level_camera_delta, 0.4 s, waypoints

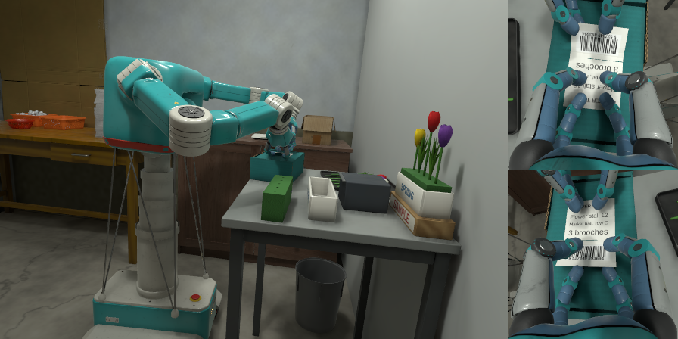R 99 163 1096, 15 64 75, 48 62 -62, 36, tips 0 -25 123, 25 0 123, 0 25 123, -26 0 123. L 116 163 1180, -15 74 -66, -81 -48 -35, 27, tips 0 20 123, 19 0 123, 0 -20 123, -20 0 123. Base. Camera 1043, 1 21 98, 100 -6 0

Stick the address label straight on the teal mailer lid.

R500500500500500500499t500500500i500500500m500501500r499500499 L501509503500500500501t500500499i500500500m500500500r499500500 B500500500
